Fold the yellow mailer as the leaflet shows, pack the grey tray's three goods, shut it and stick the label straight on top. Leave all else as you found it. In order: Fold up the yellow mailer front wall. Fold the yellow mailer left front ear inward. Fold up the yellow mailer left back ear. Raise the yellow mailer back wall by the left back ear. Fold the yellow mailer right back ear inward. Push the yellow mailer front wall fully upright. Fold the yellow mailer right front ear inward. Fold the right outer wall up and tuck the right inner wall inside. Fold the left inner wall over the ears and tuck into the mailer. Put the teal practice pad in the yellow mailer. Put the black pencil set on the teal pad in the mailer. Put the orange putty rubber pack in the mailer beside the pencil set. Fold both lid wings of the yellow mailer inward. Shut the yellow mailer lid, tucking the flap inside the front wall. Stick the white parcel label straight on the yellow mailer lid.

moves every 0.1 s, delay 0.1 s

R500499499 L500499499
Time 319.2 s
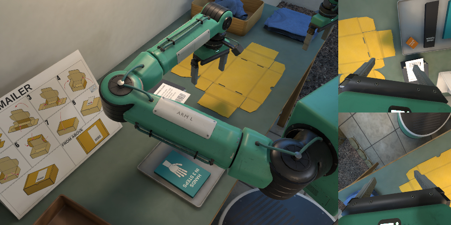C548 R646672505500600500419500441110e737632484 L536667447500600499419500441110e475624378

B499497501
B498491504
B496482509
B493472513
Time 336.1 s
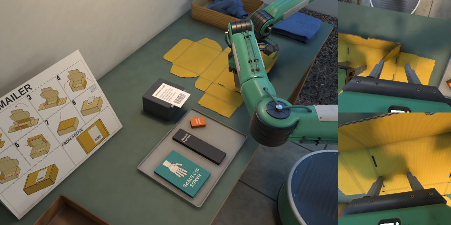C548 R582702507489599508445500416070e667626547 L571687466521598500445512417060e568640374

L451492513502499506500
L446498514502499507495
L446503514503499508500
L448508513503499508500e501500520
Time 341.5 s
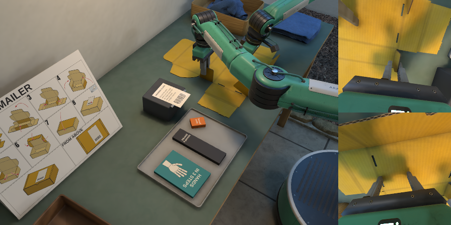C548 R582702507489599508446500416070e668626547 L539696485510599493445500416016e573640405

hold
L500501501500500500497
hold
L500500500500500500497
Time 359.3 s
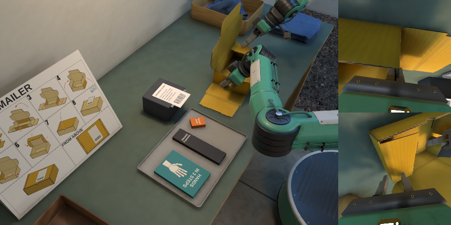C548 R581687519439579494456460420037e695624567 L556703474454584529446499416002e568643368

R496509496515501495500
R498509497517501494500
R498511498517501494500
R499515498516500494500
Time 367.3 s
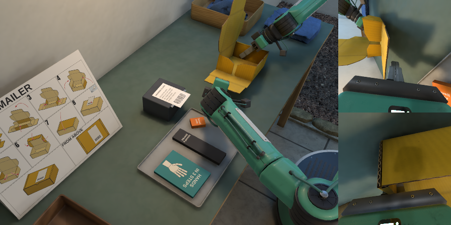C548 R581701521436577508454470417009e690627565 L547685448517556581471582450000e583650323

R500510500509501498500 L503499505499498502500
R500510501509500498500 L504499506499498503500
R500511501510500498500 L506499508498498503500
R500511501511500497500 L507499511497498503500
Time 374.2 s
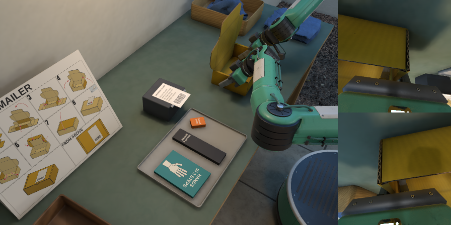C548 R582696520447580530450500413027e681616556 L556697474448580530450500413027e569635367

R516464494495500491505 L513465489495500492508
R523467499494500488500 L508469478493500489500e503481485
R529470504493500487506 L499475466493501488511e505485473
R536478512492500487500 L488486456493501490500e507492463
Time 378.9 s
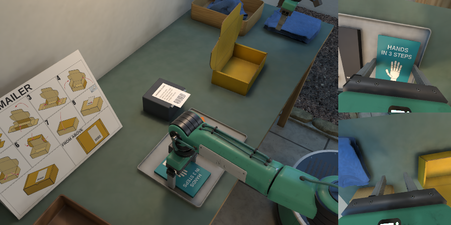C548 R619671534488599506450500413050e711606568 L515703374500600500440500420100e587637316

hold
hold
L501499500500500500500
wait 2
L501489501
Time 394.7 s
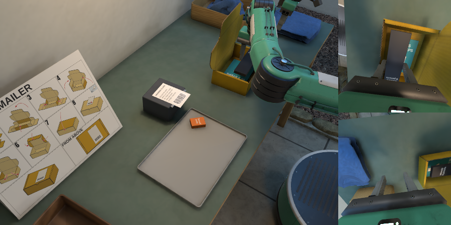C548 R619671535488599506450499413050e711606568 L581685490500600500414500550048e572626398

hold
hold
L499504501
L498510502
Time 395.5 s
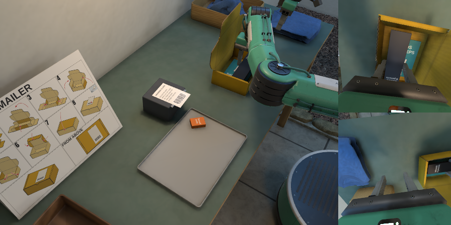C548 R619671535488599506450499413050e711606568 L580693491500600500414500550048e571630398

L501517499
L500512500e500506501
L500506500e500503501
Le501501502
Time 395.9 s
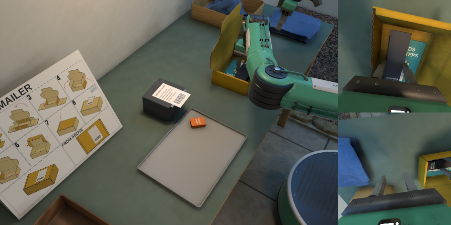C548 R619671535488599506450499413050e711605568 L580699491500600500414500550048e571634399

hold
hold
L500499500
hold
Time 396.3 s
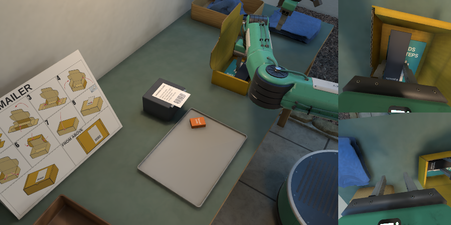C548 R619671535488599506450499413050e712606568 L580700491500600500414500550048e571634399

hold
hold
L501499499500500500507
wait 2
L500499499
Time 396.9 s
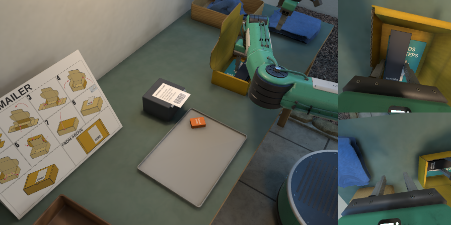C548 R619671535488599506450499413050e711606568 L580700491500600500414500550055e571633399

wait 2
L501491499
L501481498
L503471497
L503466495
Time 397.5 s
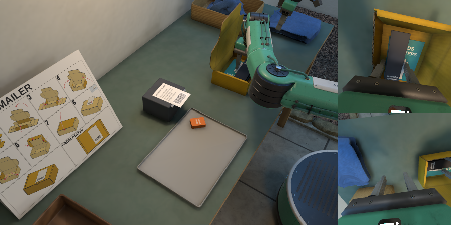C548 R619671535488599506450499413050e712606568 L580696491500600500414500550055e571632399

L495468484
L485476471e496489471
L476488457500499500500e494495459
L471496449500497500505e495499451
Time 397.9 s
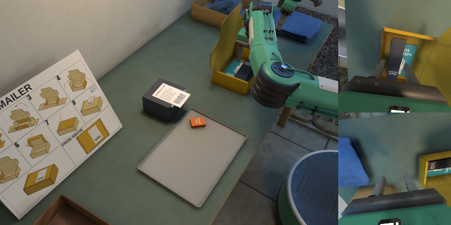C548 R619671535488599506451499413050e711606568 L576683482500600500414500550055e570626386

L470500446500497500500e497503448
L471499446500496500500e500504448
L470499445500496500500e503504449
L469499445500495500504
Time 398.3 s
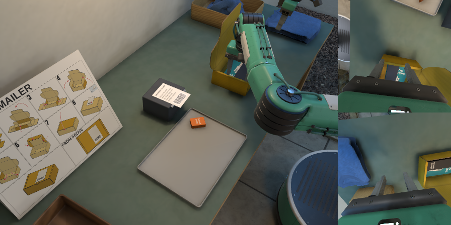C548 R619671535488599506450499413050e712606568 L563683459500600501411499546060e570627363

L466499448499489500500
L464499452499483500500
L461500459500476500500e507503472
L460501465500471500500e505501482
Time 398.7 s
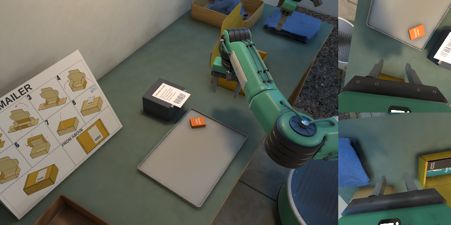C548 R619671535488599506450499413050e712607568 L550683439500600500405500532064e572629349

L461504471500470500500e503501490
L464510475500472500500
L473521482500481500500
L483529489500492500500
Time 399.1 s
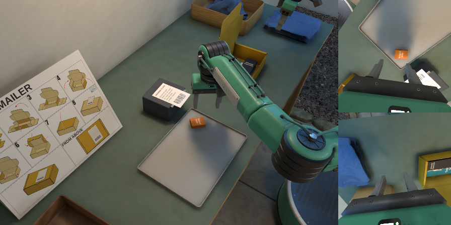C548 R619671535488599506450500413050e711606568 L531686425500600501401501486064e574631342

L492521495500498501500
hold
hold
L502498500500500500500
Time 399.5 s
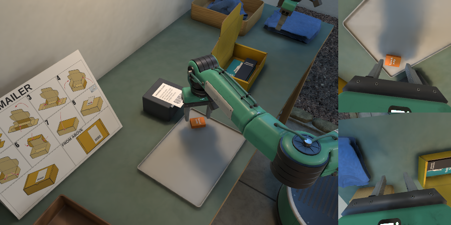C548 R619671535488599506450500413050e711606568 L528694423500600501402500482064e574633342

L501499500
L501500501503500501500
L502502502506500502500
L503505501510500502500
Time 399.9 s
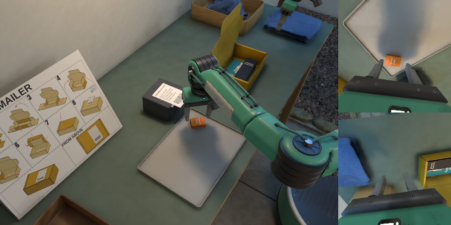C548 R619671535488599506450499413050e711606568 L528694423499600504402500482064e575634340

L503507502513500502500
L503509502513500502500
L503512502511500502500
L502514501507500502500
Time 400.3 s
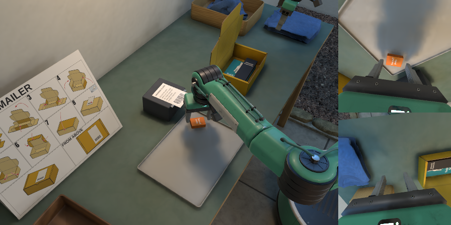C548 R619671534488599506450500413050e711606568 L529697424497598519402500482064e577637333

L501513501503500501500
L501507501
L501502500
hold
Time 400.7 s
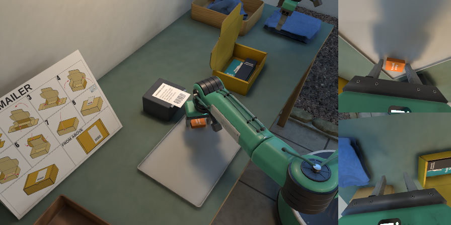C548 R619671535488599506450500413050e711606568 L529703424495597525402500482064e578640331

hold
L501499500500500500497
hold
L501499500500500500497
hold
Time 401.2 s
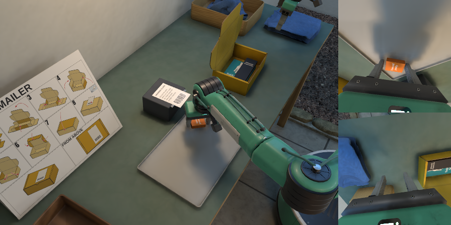C548 R619671535488599506450500413050e711606568 L529703424495597525402500482061e579640331

L501499500500500500497
hold
L501499500500500500497
hold
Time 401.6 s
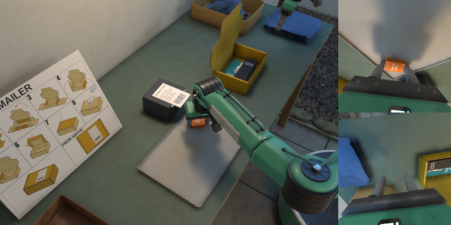C548 R619671535488599506450500413050e711606568 L529703424496597525402500481051e579640331

L501499500500500501497
hold
L501499500500500500497
hold
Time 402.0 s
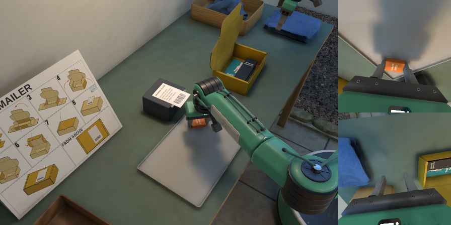C548 R619671535488599506450500413050e711606568 L529703424495597525402500481050e579640330

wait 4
L501499501
hold
hold
hold
L501490500
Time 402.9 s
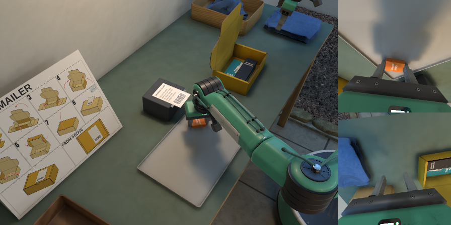C548 R619671535488599506450500413050e711606568 L529703424495597525402500481049e578640331

L502479500e500491501
L502468500
L503463501500498500500
L509461505500492500500
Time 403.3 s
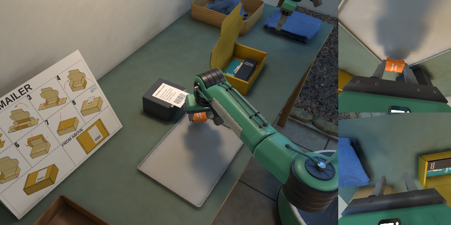C548 R619671535488599506450500413050e711607568 L529693424495597525402500481049e579637330

L516464510500486500500
L524475515500479500500
L530488518500473500500e497490508
L533497521500471500500
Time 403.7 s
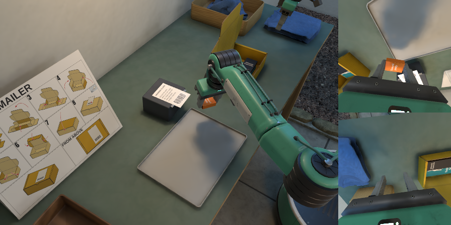C548 R619671535488599506450500413050e711607568 L539681430488597523412500452049e579632331

L534499524500471500500
L535501529500473500500
L536501535500476500500
L533500539500483500500e487490542
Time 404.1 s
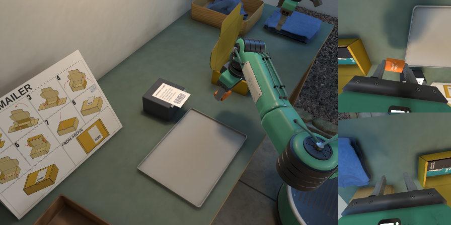C548 R619671535488599506450500413050e711607568 L551682441480597516434499425049e576630338

L530499543501490499500e488491546
L527499544501495499500e490494547
L526500544500497500500e492496548
L525500544500497500500e495494550
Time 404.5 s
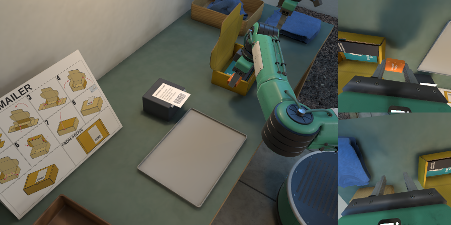C548 R619671535488599506450500413050e711606568 L565682462478597513446499416049e570626362

L525499544501497500500
L521499543501498500500
L515501541500499500500
L505502539500499500500
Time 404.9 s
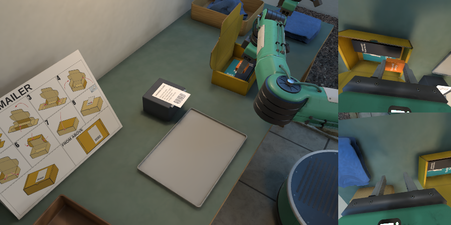C548 R619671535488599506450499413050e711606568 L573682478478597513449500414049e570624378

L497503535
L491504532e505502532
L489504528
L493501517
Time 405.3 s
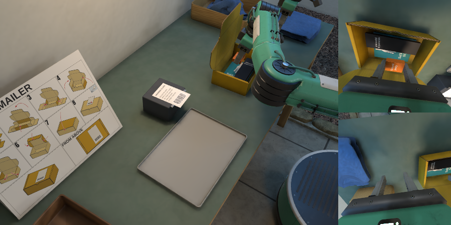C548 R619671535488599506450499413050e711606568 L571684494478597512450499414049e571625394

hold
hold
hold
hold
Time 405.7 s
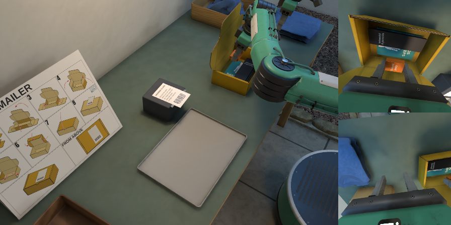C548 R619671535488599506450499413050e712606568 L570684497478597512450500414049e572625398

hold
hold
hold
L500500499
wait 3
L500504499
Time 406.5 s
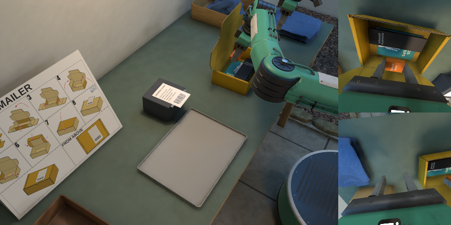C548 R619671535488599506450499413050e712606568 L569685497478597512450500414049e572626398

L500510499501500500500
L500517499
L500521499
L500522499
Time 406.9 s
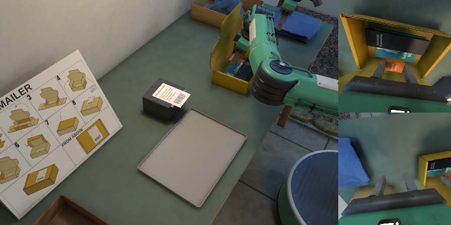C548 R619671535488599506450499413050e712606568 L569690497478597513450500414049e572628397

L501521499
L501516500
L501511499
L500505499
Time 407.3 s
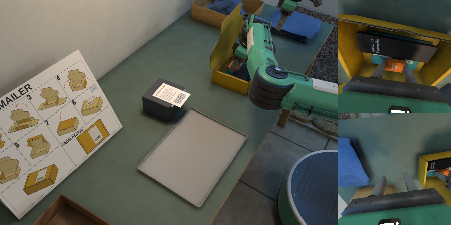C548 R619671535488599506450499413050e712606568 L569699497478597513450500414049e571634398

hold
hold
L501499499
L501499499500500500507
hold
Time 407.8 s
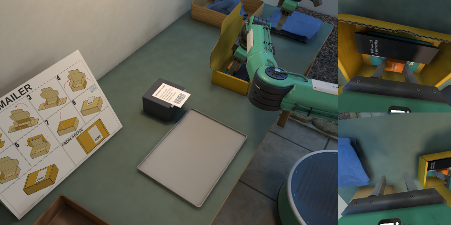C548 R619671535488599506450499413050e712606568 L569700496478597513450500414049e571634398

hold
hold
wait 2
R499494496499507500500 L501491499e501493502
R496489492497515499496 L501481499
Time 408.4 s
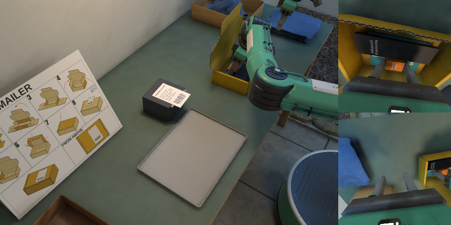C548 R619671534489599506447499415050e711606568 L569699496478597513450500414056e571633398

R494483487496522498500 L500470499
R492480484495527498500 L500464497500501500500
R491479484494530499500e486486489 L498461491500506500500
R492479484494530499496 L495462484500513500494
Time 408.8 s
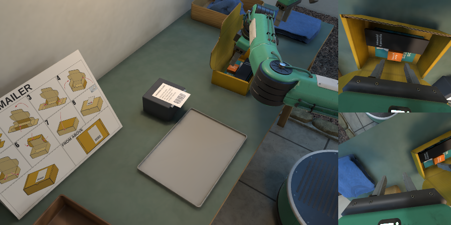C548 R616664529492600503423496437046e707603565 L569686496478597514448500415056e571628397

R492479484494529498500 L491465477501521500500
R491479483494529498497 L490469472500526500490
R489479484494530498500 L489471469500528500500e498493463
R488480487494530498496 L489471469500529500495
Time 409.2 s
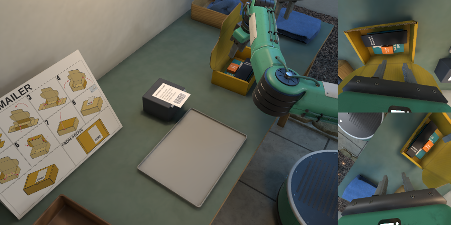C548 R611654522495600496402494483039e701596559 L565671484485597521420501440046e570622380

R482482492494529499500e485490487 L489470469500529500500
R474484499494528499500e481493486 L490471470500529500496
R464490509494525499500e473500485 L490471470500529500500
R457496517495521499500 L489472471500529500500
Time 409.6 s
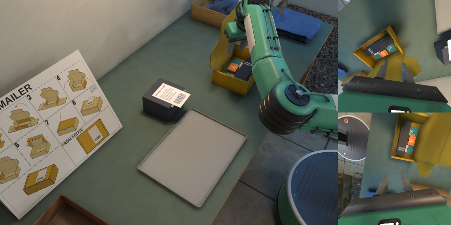C548 R600648521494599489403497524035e694593553 L560658471496596526402501479037e570621366

R455499522497518499500 L486475478500529500500
R455500523497517499500 L482479488500529500497
R462505520497514500500 L476486503500529500500
R471510516498510500500 L472493515500529501500
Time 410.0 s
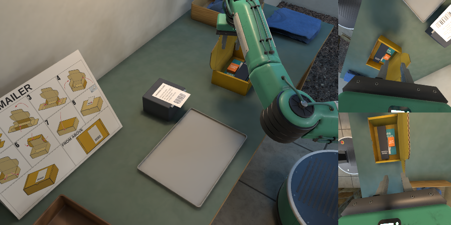C548 R583648529493599485411500546035e682597548 L553650465506596527402502517034e571622363

R485508509500505500500 L474502520500524501500e498501536
R497502503 L479508518500518501500e499501533
L489506510501510501500
R502498500500500501500
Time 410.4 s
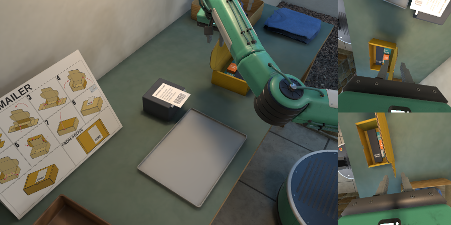C548 R577650532492599485415501552035e675601544 L542651472515596524412502548034e570622376

L501499500500500501500
hold
R501501500 L501501501
R500509498 L502510503
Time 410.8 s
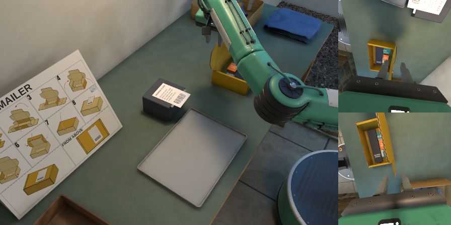C548 R576650532492599485415501552035e675601544 L542652472514596524413501549034e570623377

R498519495500500500494 L504520505500500500494
R497524494500499500500 L504524507
R498523494500499500494 L503523507
R499513496e496506498 L503513504500499501500
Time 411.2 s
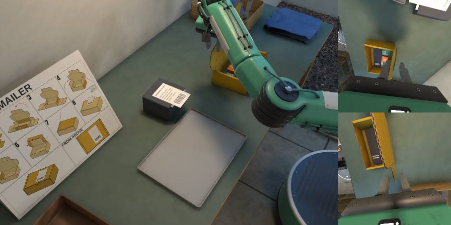C548 R575659530492599485414501551028e674604545 L543660475514596524413501549028e569626378

R501504499e496501497
L502498499
R502498500500500500494 L501499499500500500494
R501499500
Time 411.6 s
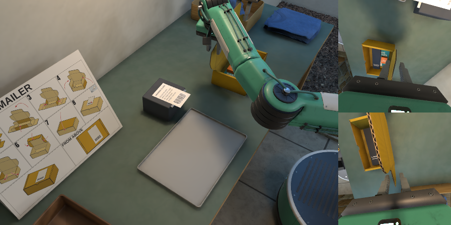C548 R575661530492599485414501551022e673604545 L543663475513596524412500548025e569628378

R501499500500500500494 L501499500500500500494
L502499500500500500494
R501498499500500501494 L502499500500500500494
R501499499 L501499500500500500494
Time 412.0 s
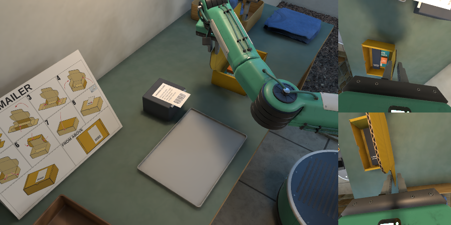C548 R575661530492599485414501551010e673604545 L543663475514596524412501548013e569628378

R501499500500500500497 L501499500500500500496
L502499500500500500497
R502499500500500500497
L501498500500500500497
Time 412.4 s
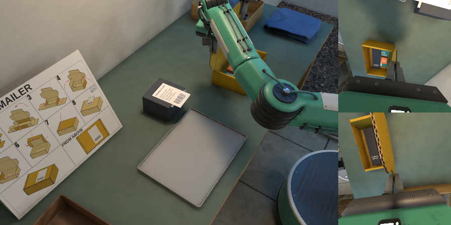C548 R575661530492599485414501551003e673604545 L543663475514596524412501548004e569628378

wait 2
R501499500
R501499500500500500504
L501498499500500501504
hold
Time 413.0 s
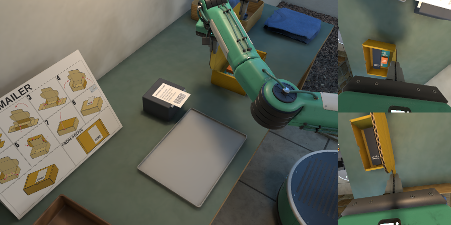C548 R575661530492599485414501551002e673604545 L543663476514596524412501548002e569628378

hold
L501499500
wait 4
L502498500
hold
hold
hold
R503499499500507500500 L503498500500493500500
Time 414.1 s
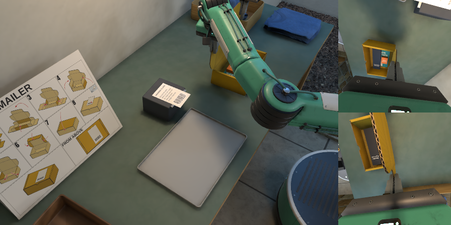C548 R575661530492599485414501551002e673604545 L543663475514596524412501548002e569628378

R504499498500515500500 L505498499500486500500
R505499497500517500500 L506498499500483501500e501496492
R505499496500517500500 L506499499500483501500
R505499496500518500500 L506499499500483500500
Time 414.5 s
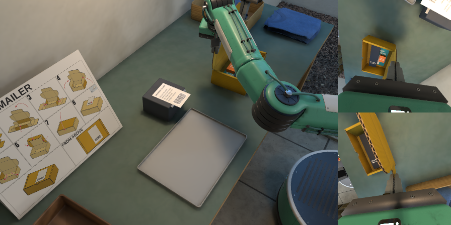C548 R576661529488598487428500570002e676602546 L545662475507596526404500527002e569627374

R504499495500518500500 L505499499500483500500
R504499496500517500500 L505498500500483500500
R504499496500517500500 L506498500500483500500
R504499496500517500500 L506498500500482500500
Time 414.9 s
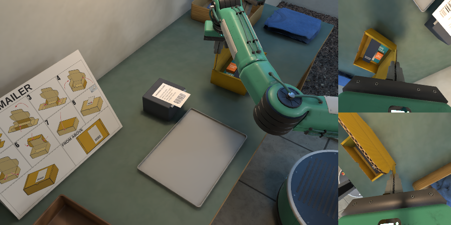C548 R577661528485598491449500586002e679598546 L547663475501596527400500502002e569626371

R503499495500517500500e499491493 L506499500500482500500e500494500
R503499495500517500500 L506499501500483500500
R503499495500518500500 L506499501500483501500
R502499495500518500500 L505499501500483500500
